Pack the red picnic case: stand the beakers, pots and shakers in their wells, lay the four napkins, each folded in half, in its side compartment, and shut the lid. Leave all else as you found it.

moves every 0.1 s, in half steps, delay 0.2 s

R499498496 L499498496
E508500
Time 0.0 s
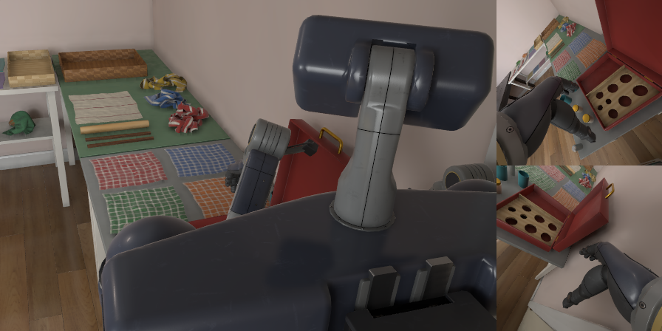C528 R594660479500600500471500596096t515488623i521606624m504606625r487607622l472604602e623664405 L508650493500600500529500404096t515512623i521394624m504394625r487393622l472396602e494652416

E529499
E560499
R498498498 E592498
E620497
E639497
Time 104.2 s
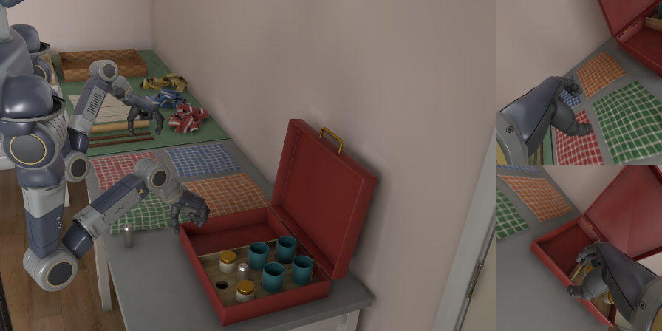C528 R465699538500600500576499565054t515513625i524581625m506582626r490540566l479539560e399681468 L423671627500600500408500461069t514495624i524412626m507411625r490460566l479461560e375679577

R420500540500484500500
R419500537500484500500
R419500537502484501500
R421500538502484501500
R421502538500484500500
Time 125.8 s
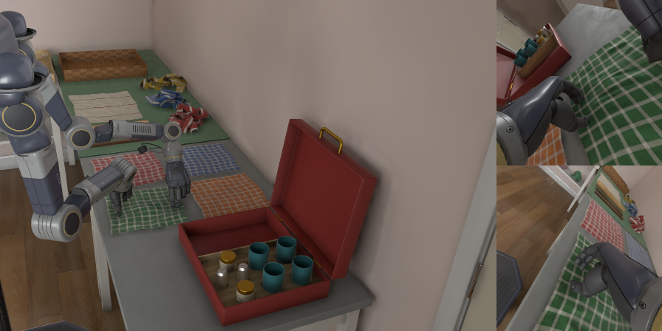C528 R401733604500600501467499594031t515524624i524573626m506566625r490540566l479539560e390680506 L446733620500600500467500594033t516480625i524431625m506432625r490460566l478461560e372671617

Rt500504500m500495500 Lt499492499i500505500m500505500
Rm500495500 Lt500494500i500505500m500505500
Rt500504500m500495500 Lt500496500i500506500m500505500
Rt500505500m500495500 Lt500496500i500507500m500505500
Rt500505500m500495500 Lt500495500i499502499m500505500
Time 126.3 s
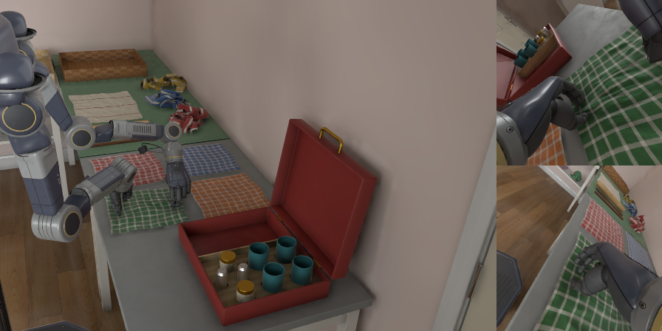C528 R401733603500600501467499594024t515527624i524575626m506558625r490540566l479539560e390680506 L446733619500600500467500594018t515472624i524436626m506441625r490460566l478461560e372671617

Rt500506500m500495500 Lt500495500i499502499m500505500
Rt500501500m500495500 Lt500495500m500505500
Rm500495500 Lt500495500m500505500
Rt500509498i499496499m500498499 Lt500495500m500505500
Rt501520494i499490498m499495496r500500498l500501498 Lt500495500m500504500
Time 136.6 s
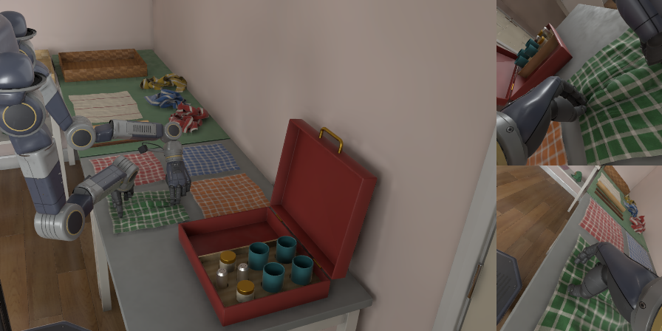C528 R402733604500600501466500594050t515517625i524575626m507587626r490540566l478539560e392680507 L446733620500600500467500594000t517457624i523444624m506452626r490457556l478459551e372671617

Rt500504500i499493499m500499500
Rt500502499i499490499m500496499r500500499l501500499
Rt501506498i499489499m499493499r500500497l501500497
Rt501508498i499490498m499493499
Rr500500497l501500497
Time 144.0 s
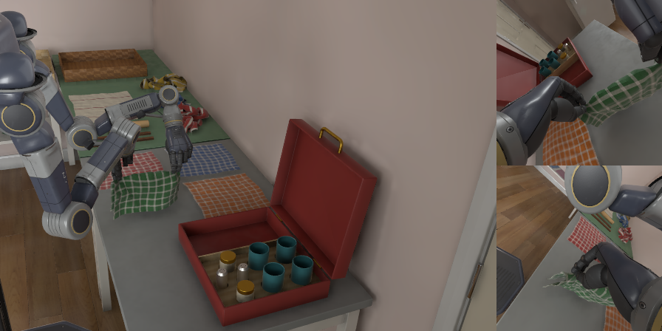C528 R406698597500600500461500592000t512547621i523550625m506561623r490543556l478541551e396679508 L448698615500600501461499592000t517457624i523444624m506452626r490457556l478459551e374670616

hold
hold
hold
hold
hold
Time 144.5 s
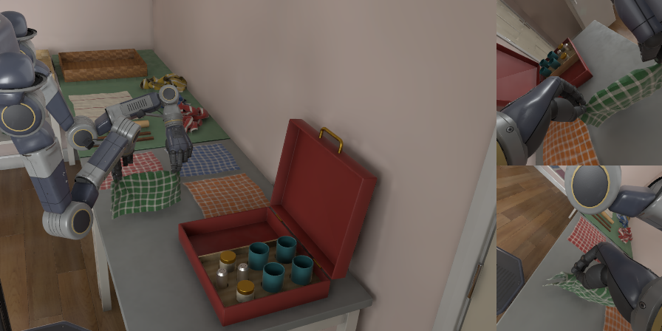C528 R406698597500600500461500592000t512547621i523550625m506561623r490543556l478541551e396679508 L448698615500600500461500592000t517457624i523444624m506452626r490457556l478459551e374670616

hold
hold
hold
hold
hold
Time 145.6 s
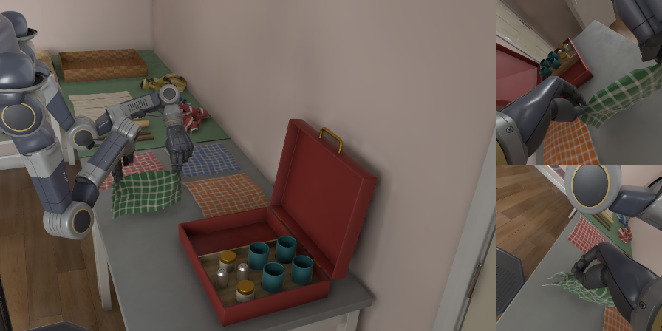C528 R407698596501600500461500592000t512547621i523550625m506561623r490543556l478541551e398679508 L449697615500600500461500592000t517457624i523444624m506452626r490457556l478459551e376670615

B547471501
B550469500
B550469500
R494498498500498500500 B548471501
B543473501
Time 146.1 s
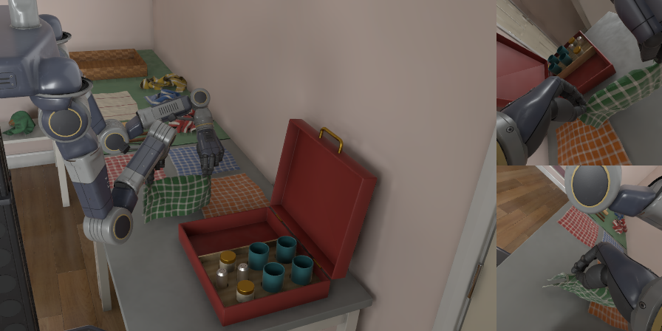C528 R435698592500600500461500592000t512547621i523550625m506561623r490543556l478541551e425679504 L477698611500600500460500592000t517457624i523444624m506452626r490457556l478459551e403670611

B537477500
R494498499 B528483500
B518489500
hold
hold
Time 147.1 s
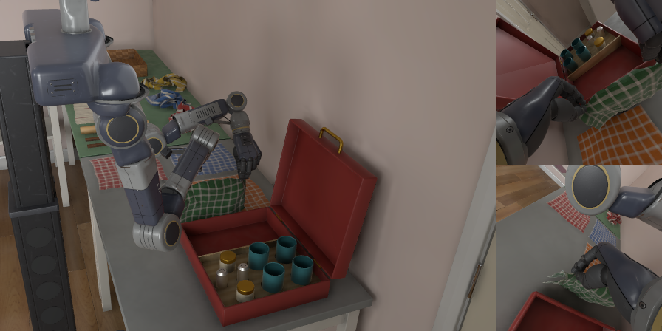C528 R461698588500600500460500592000t512547621i523550625m506561623r490543556l478541551e453679499 L503697607500600500460500592000t517457624i523444624m506452626r490457556l478459551e430670607

hold
hold
hold
hold
R507508494 L505506493
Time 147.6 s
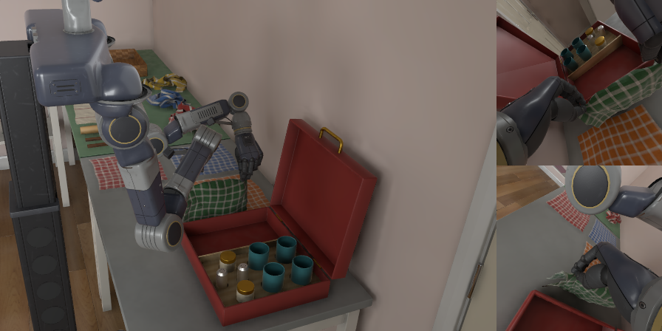C528 R462698588500600500460500592000t512547621i523550625m506561623r490543556l478541551e453679500 L505698607500600500460500592000t517457624i523444624m506452626r490457556l478459551e430670607

R513514486 L513514486
R513518480500502500500 L515520480
R515520476 L515520476
R514520471 L514518471
R513518469 L515516470
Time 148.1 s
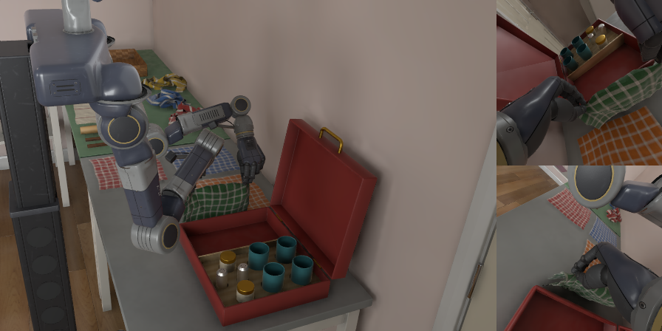C528 R465701585500600500460500592000t512547621i523550625m506561623r490543556l478541551e449680497 L507701604500600500460499592000t517457624i523444624m506452626r490457556l478459551e431670606

R514516467 L514516467
R514514467 L512514466
R512514468 L512514466
R512514466 L512514468499500497500
R512516466 L510514467
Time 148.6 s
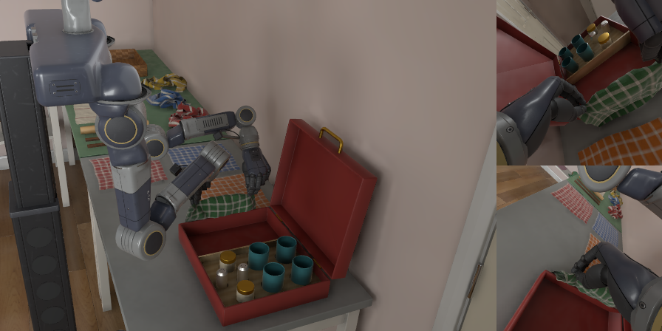C528 R469706577500600500461500592000t512547621i523550625m506561623r490543556l478541551e442680495 L511706596500600500460499592000t517457624i523444624m506452626r490457556l478459551e432670604

R512516468 L512514466
R512514466 L512514466
R512514466 L512514466
R512512466 L512514466
R512514466 L512512466500500500500
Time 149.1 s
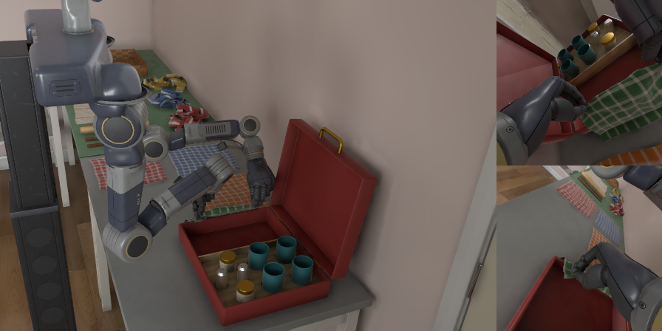C528 R473710568500600500461500592000t512547621i523550625m506561623r490543556l478541551e435681494 L515710587500600500460500592000t517457624i523444624m506452626r490457556l478459551e433669601

R512514468 L512512466
R512514468 L512514468
R512516468 L512516468
R512518468 L511516470
R511518470 L511518470
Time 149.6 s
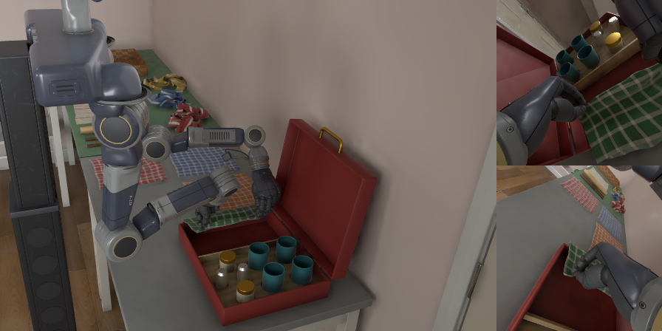C528 R477714559500600500460500592000t512547621i523550625m506561623r490543556l478541551e429681494 L519714577500600500460500592000t517457624i523444624m506452626r490457556l478459551e436668598

R510520472 L511520470
R508524475 L509522473
R509526480 L506526481
R504528486 L504526486
R501526492 L502526490
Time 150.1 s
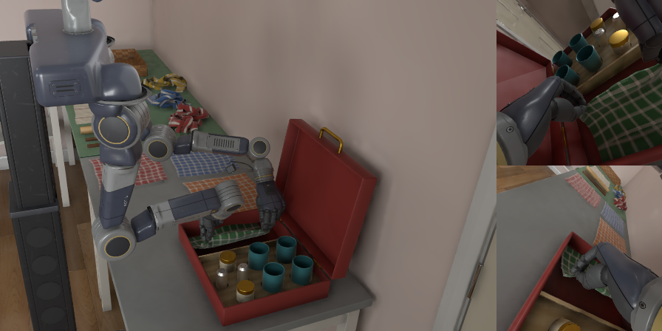C528 R481721550500600500461500592000t512547621i523550625m506561623r490543556l478541551e426680495 L523721569500600500460500592000t517457624i523444624m506452626r490457556l478459551e440665595

R500522496 L500524496
R499518497 L499518497
L499508497
R498502499
L497498501
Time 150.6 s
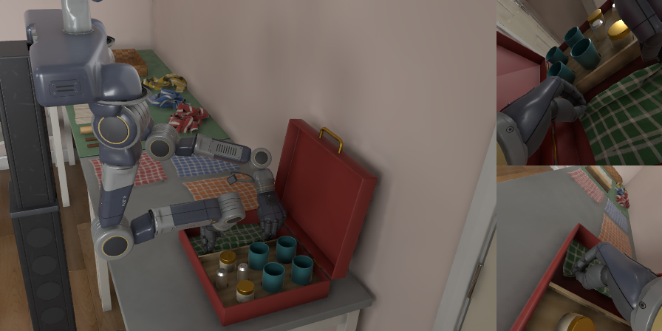C528 R481728548500600500460500592000t512547621i523550625m506561623r490543556l478541551e426680496 L524728566500600500460500592000t517457624i523444624m506452626r490457556l478459551e441664594

hold
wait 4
R499498502
hold
hold
hold
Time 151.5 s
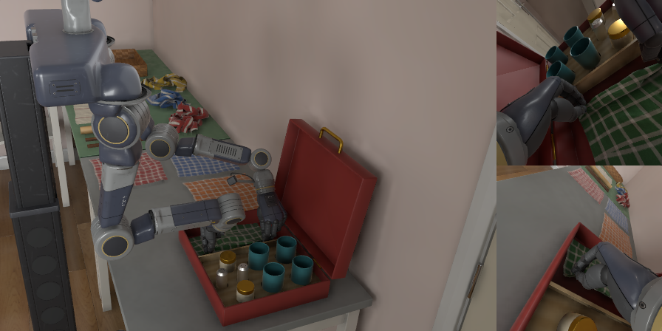C528 R481728548500600500460500592000t512547621i523550625m506561623r490543556l478541551e426680496 L524728567500600500460500592000t517457624i523444624m506452626r490457556l478459551e441664594

Rt505506498i498492497r500500501l500500501 Lt501476488i499509496m498512492r500500501l500500501
Rt504495501i500502500m500502501r500499502l500500503 Lt499492495i500501499m500500497r500502503l500500503
Rt503484503i501513501m500504502r500499505l501498507 Lt498509500i501492501m500485500r500501505l501502507
Rt503480503i501516501m500505502r500498505l500499505 Lt497516500i500490501m500483500r500502505l500501505
Rt503481502i500517500 Lt496520502i500490501m499482501
Rt501492501i500508499r500500502l500500502 Lt498511501i500495501r500500502l500500502
Ri500502499r500500502 Li500499500m499489501r500500502
Ri500499500r500500502 Lt500499500m500491501r500500502
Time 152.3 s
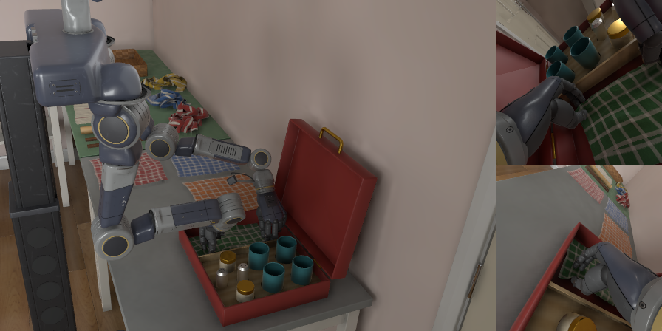C528 R481728549500600500460500592022t515529624i524565626m506566625r490541562l478540557e426680496 L524728567500600500460500592018t515470624i523434625m506440624r490459562l478460557e441665595

Rr500500502l501500501 Lm500492502r500500502l501500501
Rr500500502 Lm500492502r500500502
Ll501501501
Rr500499501l500499501 Lm501494501
Rr500499501
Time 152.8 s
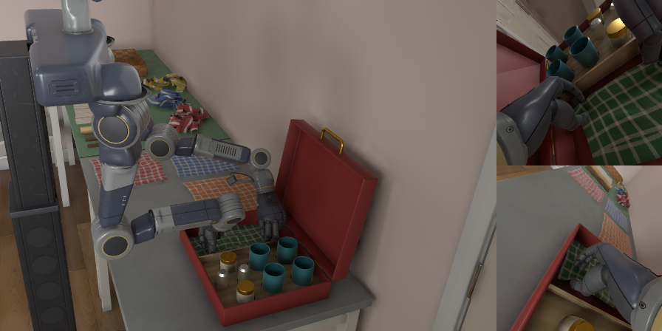C528 R481728549500600500461500592025t515526625i524567626m506566625r490541565l479540559e426680496 L524728567500600500460500592025t515473624i523433625m506433625r490459565l479460559e441665595

Lm501496501
hold
R498498499 Lm500498501
R498488499 L497488497
R498476499 L497476497m500499500
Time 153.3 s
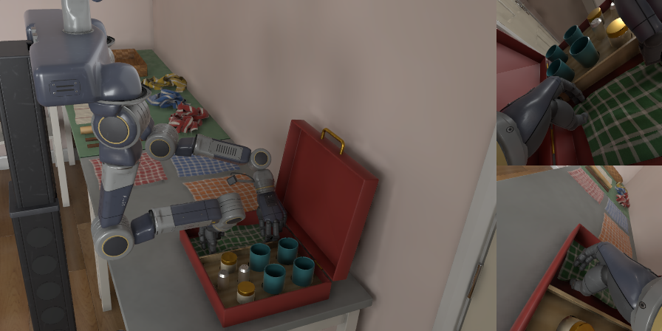C528 R481728549500600500461500592025t515526625i524567626m506566625r490540566l478539560e426680496 L524728567500600500460500592026t515473624i523433625m506430626r490459566l479461560e441665595

R497464501 L497464501m500502500
R497458503 L496458505m500504499
R492456514 L490456513
R487456525 L484456522
R486462529 L482460527
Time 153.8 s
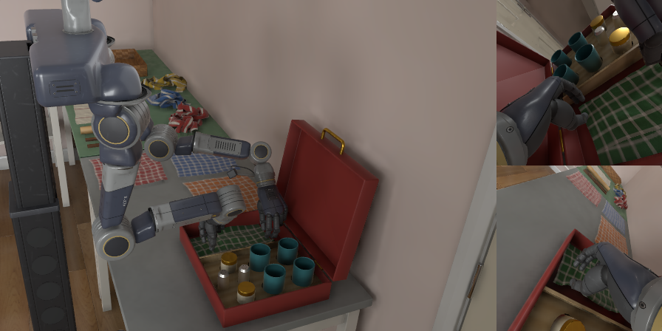C528 R481720549500600500461500592025t515526625i524567626m506566625r490540566l478539560e427680495 L524720567500600500460500592025t515473624i523433625m506431626r490459566l479461560e440665595

R486470527 L480470526
R488476523 L484478522
R490482519 L488482517
R493490512 L491490511
L494496504
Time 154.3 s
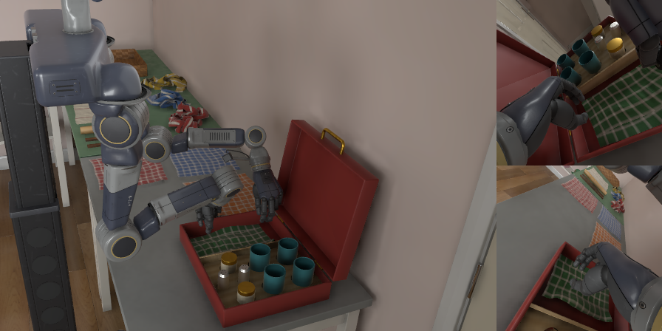C528 R478710556500600500461500592025t515526625i524567626m506566625r490540566l478539560e431681494 L519711574501600500460500592025t515473624i523433625m506433625r490459566l479461560e436668598

hold
hold
hold
hold
R501514498 L497512497
R504528495 L497528492
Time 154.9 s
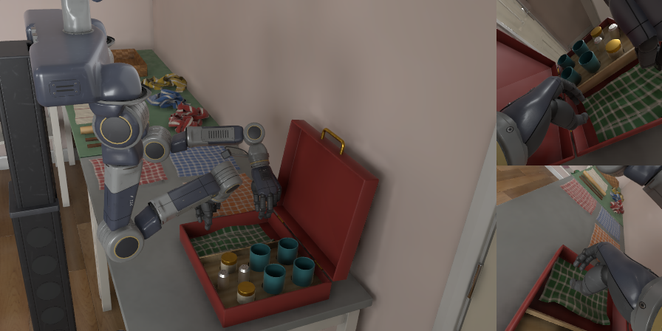C528 R478710557500600500461500592025t515526625i524567626m506566625r490540566l478539560e431681494 L519710575500600500460500592025t515473624i523433625m506433625r490459566l479461560e436668598

R505538493 L496540489
R505546493 L494544489
R505548493 L494546489
R505544493 L494544489
R504536495 L495538491
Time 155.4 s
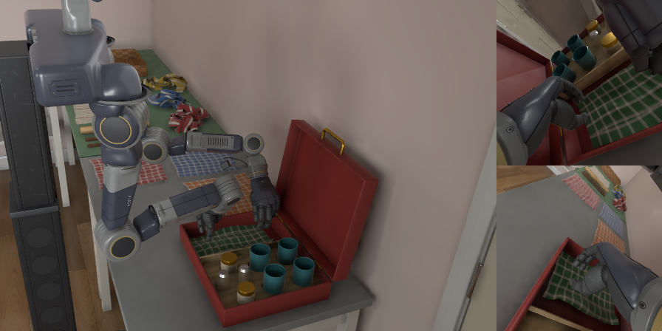C528 R479720556500600500461500592025t515526625i524567626m506566625r490540566l478539560e429680495 L518719572500600500460500592025t515473624i523433625m506433625r490459566l479461560e435669597

R503528497 L496530494
R503522497 L496520494
R501516498 L495516496
R499512497 L497512497
R499508497 L497508497
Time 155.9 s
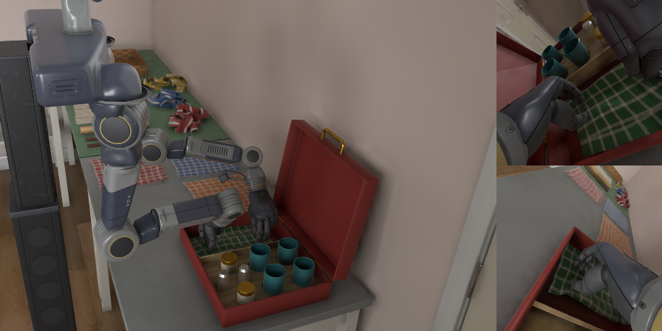C528 R481728555500600500461500592025t515526625i524567626m506566625r490540566l478539560e429680495 L517728570500600500460500592025t515473624i523433625m506433625r490459566l479461560e434669596

R498504499 L498502499
hold
hold
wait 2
R498502499 L498502499
R500504500 L498504499
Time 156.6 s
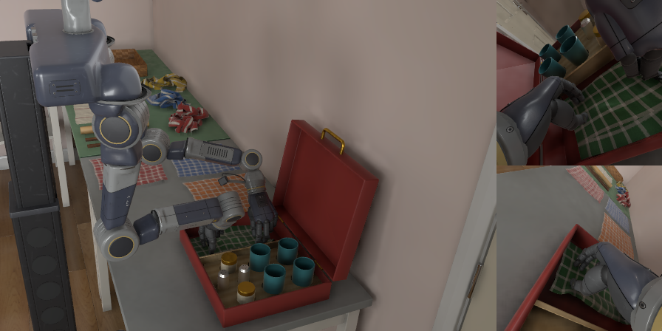C528 R481730554500600500461500592025t515526625i524567626m506566625r490540566l478539560e428680495 L517730570500600500460500592025t515473624i523433625m506433625r490459566l479461560e434669596

hold
hold
hold
R497498503 L496500505
R495498507 L494500508
R494500508 L494498508
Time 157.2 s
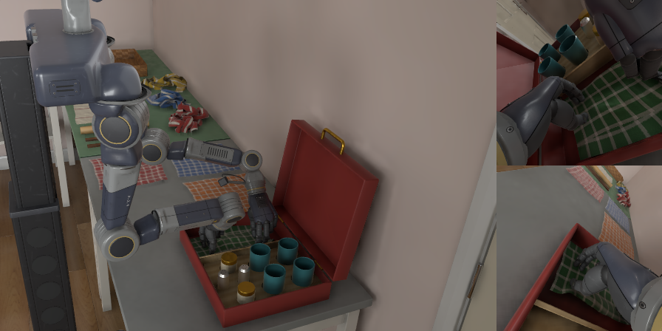C528 R481731555500600500461500592025t515526625i524567626m506566625r490540566l478539560e429680495 L517731570500600500460500592025t515473624i523433625m506433625r490459566l479461560e434669596

R494500508 L494498508
R494498508 L496498509
R494498508 L497498507
hold
hold
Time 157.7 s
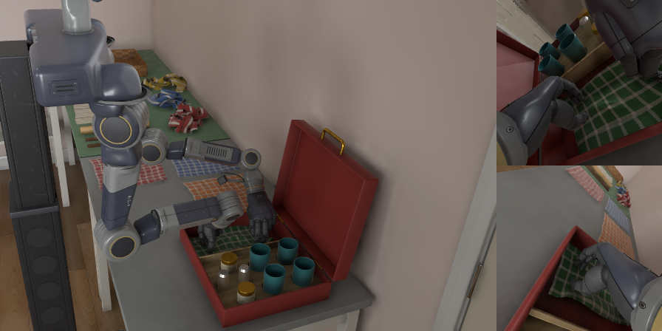C528 R480731557500600500461500592025t515526625i524567626m506566625r490540566l478539560e429680495 L516731572500600500460500592025t515473624i523433625m506433625r490459566l479461560e433670597

R498500499
hold
L497500501
R498500499
R498502499 L497502501
L498502499
Lt500501500
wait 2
R497502503 L497502503i501500500
R496502505t500501500 L495502507m500501500
R495502507 L492502508t501501500
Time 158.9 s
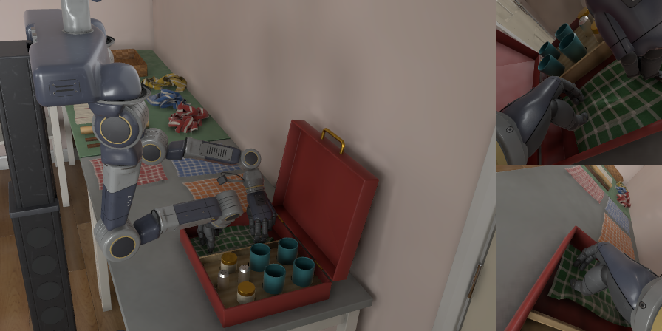C528 R480731557500600500461500592025t515526625i524567626m506566625r490540566l478539560e429680495 L516731573500600500460500592025t515473624i523434625m506433625r490459566l479461560e433670597

R495502507 L492502509
R495502507 L493502510
R494502508 L494502508
R494502508i500501500 L494502508i499500500
R495502507 L494502508
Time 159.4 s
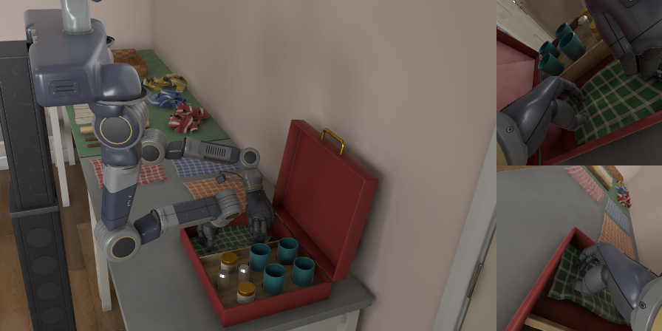C528 R479731559500600500461500592025t515526625i524566625m506566625r490540566l478539560e429680494 L515731575500600500460500592025t515473624i524433625m506434625r490459566l479461560e432670597

R496502505i500502500 Lm500499500
Rt500501499 Lt499500500
hold
hold
hold
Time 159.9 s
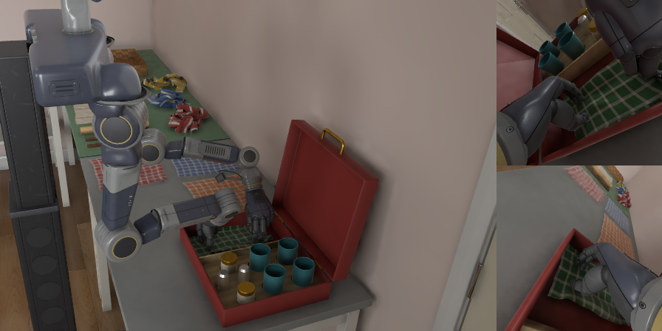C528 R479731560500600500461500592025t515527624i524567625m506566625r490540566l478539560e430681494 L515731576500600500460500592025t515473624i523433625m506433625r490459566l479461560e432670598

R497490501 L496490500
R497478501t500504500i500499500m500498500r500500499l500500499 L496478500
R498466499t500507499i499496499m500496499r500500497l501500497 L498466499
R498458499t500507499 L498458499
R498450504t500496501i500501501m500502501r500500501l500500501 L497450503
R499444508i501503501l500500502 L497444507
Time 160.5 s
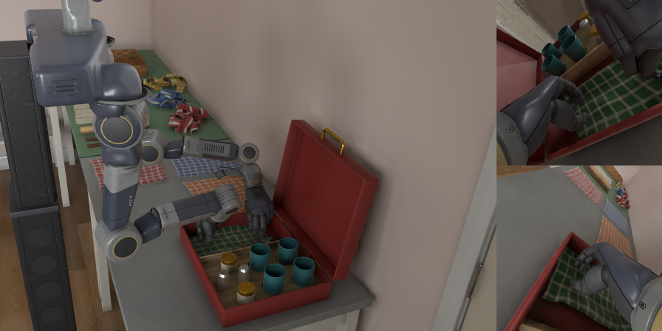C528 R479727560500600500461500592020t515531624i523566625m506564625r490540565l479539559e430681494 L515727576500600500460500592025t515473624i523433625m506433625r490459566l479461560e431671598

R498448521 L497448518
R496456531 L494454528
R497466533 L492464529
R496474529 L493474525
R496486515 L494486513
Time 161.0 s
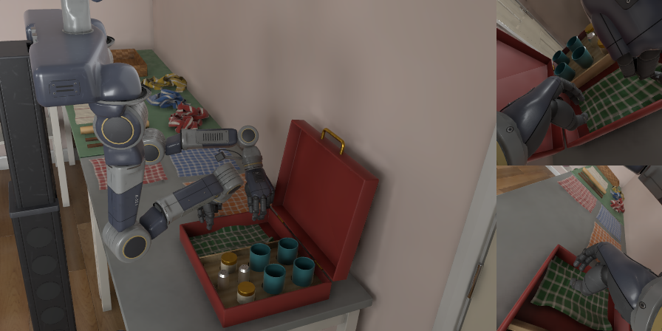C528 R478713564500600500461500592025t515527624i524567625m506566626r490540566l479539560e436681494 L514713580500600500460500592025t515473624i523433625m506433625r490459566l479461560e431671599

hold
L498500499
hold
hold
R500500500
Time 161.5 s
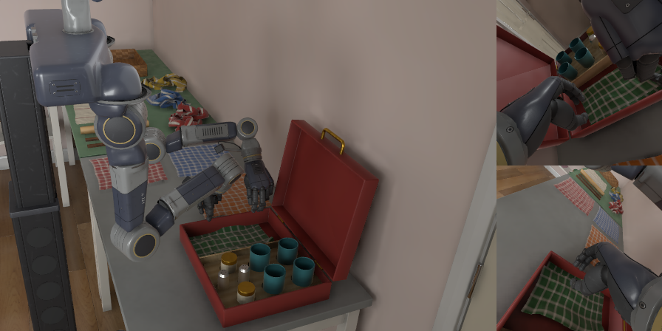C528 R478710568500600500461500592025t515527624i524567625m506566626r490540566l479539560e440681495 L513710583500600500460500592025t515473624i523433625m506433625r490459566l479461560e431671600

B501504500
B504515500
B507530500
B510542500
L494500513 B511550500
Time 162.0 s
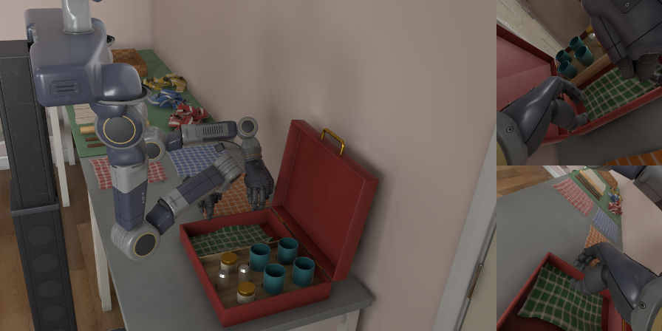C528 R478710571500600501461499592025t515527624i524567625m506566626r490540566l479539560e439681498 L513710586500600501460499592025t515473624i523433625m506433625r490459566l479461560e431671603

B512551500
B511546500
B509536500
R500498489 B505522500
hold
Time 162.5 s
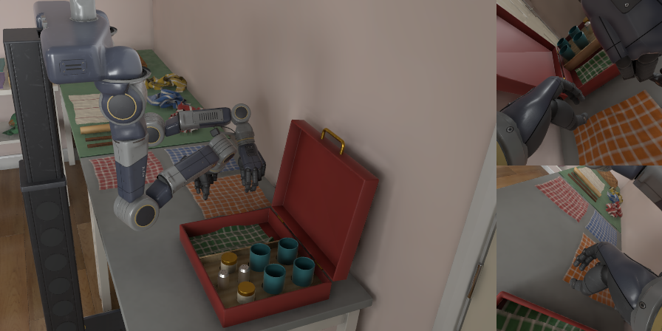C528 R472710600500600499460501592025t515527624i524567625m506566626r490540566l479539560e435681524 L508710616500600499460501592025t515473624i523433625m506433625r490459566l479461560e426671629

hold
hold
hold
hold
hold
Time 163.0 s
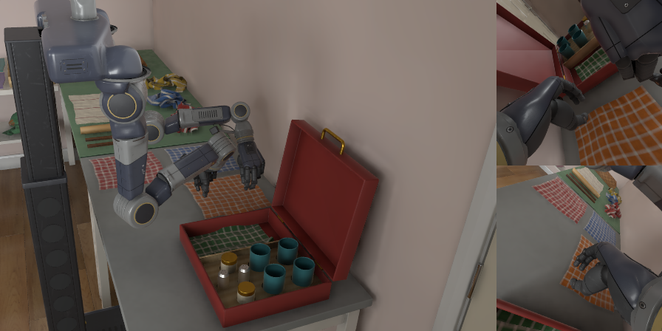C528 R472710601500600500461500592025t515527624i524567625m506566626r490540566l479539560e433681529 L507710616500600500461500592025t515473624i523433625m506433625r490459566l479461560e425671634

hold
hold
hold
hold
R495502522t500495500i500505500m500505500 L501502524500496500500t500507500i500494500m500494500
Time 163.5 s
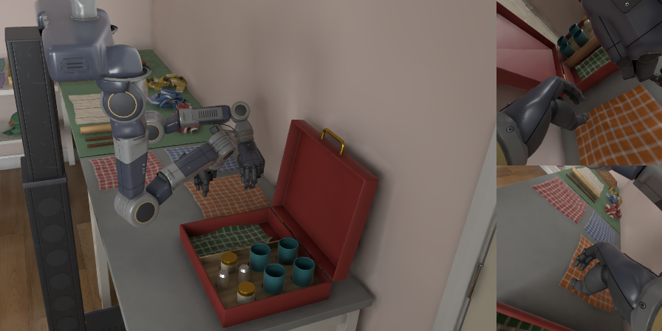C528 R472710603500600500461500592025t515527624i524567625m506566626r490540566l479539560e434681529 L507710618500600500460500592025t515473624i523433625m506433625r490459566l479461560e425671635

R490506544t500487500i500513500m500514500 L503504549500494500500t500515500i500485500m500485500
R488508554t500484500i500515500m500516500 L504506561500492500500t500515500i500485500m500485500
R490508554 L503508564500490500500
R491510553 L504510563500490500500
R493514551 L508514558500492500500
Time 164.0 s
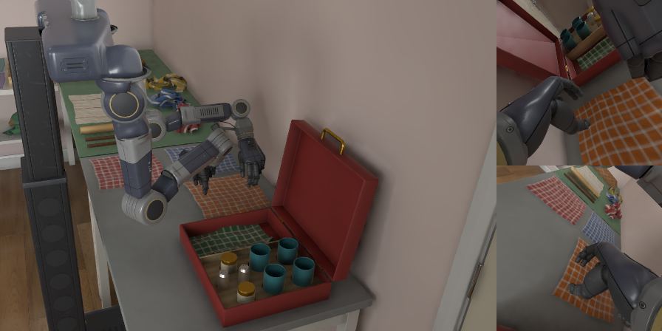C528 R470711612500600500460500592052t515514625i524581626m506581626r490540566l479539560e439680530 L508711628500600500456500590053t515487624i523419625m506418625r490459566l479461560e426670637

R497522549 L512522553500494500500
R503530543 L516532548500494500500
R508536538 L519540543
R511540535 L518542538503496499500
R508542527 L513542530
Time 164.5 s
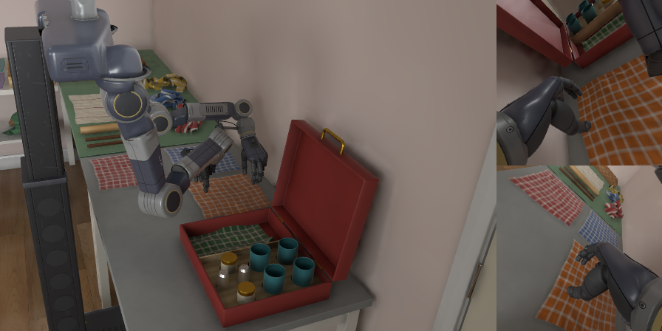C528 R471719627500600499461501592058t515510624i524583625m506583626r490540566l479539560e450678536 L512719645499600499450500586057t515489624i523417625m506417625r490459566l479461560e431665644

R506540518 L509538519
R502534510 L503532508
R501528503 L499528502
R500524500 L498522499
R498520499 L499516497
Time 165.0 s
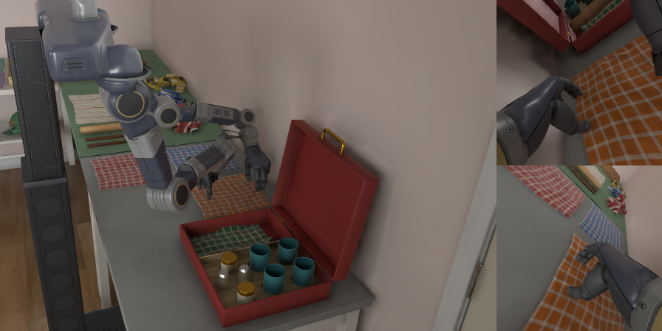C528 R472729632500600500460500592058t515510624i524583625m506583626r490540566l479539560e453677539 L515729650500600500448500586057t515489624i523417625m506417625r490459566l479461560e435661647

R498514499 L499512497
R499512497 L498508499
R499506497
L496502498
hold
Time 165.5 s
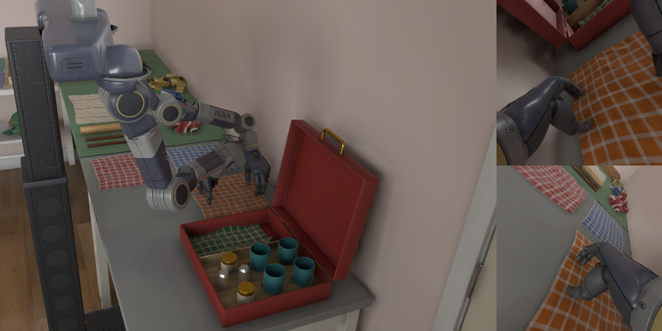C528 R472733632500600500460500592058t515510624i524583625m506583625r490540566l479539560e453677540 L515733650500600500449500586057t515489624i523417625m507417625r490459566l479461560e437659648

Rm501500500
Rt500506500i500496500m500496500 Lt500495500i500504500m500504500
Rt500513500i500488500m500488500 Lt500487500i500512500m500512500
Ri500488500
Rt500511500i500487500m500488500 Lt500489500i500512500m500512500
Rt500499500i500488500m500487500 Lt500490500i500512500m500512500
Ri500494500m500489500 Lt500490500i500512500m500510500
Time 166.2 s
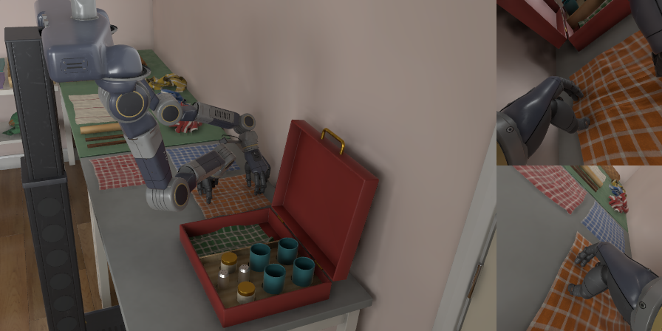C528 R473733632500600500461500592043t515516625i524573626m506576626r490540566l479539560e453677540 L515733650500600500448500586041t515481624i524425626m507425625r490459566l479461560e437659648

Ri499494499m500494499 Lt500497499i500505499m500502499
Rt500507499 Lt501489497i499510497m499505498r500500498l500500498
Rt501515497i499494498m500495497r500500498l500501498 Lt502482494i498513496m499509497r500500497l500500497
Rt502522496i499491498m500493497r500500497l501500497 Lt502482494i498513497l501500497
Rt502522495i499491497m500492497r500500497l501500497 Lt501489496i499507498r500500497l501499497
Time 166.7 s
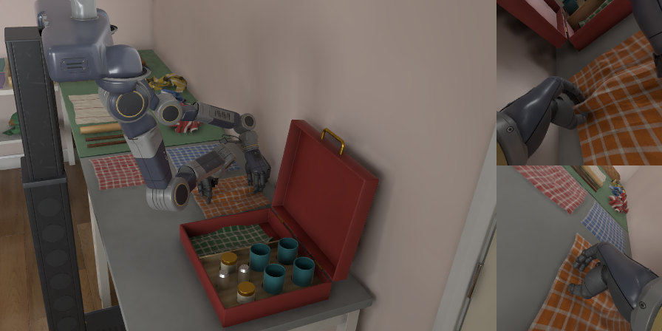C528 R473733632500600500461500592032t515516625i523562625m506564625r490540566l479539560e453677540 L515733650500600500448500586020t515470624i524434625m506436624r490459565l479461559e437659648

Rt501515496i499493498m500493498r500500497l501501497 Lt500495499i500504499m500503499r500500497
Rt500508498i499494499m500494499r500500497l501500497 Lt500497500m500502500l500500498
Rt500505499r500500497l500500498 Lt500499500r500500497l500500498
Rt500506499i500495499m499497500r500500497l500500498 Lt499501501i499503500m500501501l500500498
Rt500503500m500498501r500501497l500500498 Lt499504502i500502500m500500501r500499497l500499498
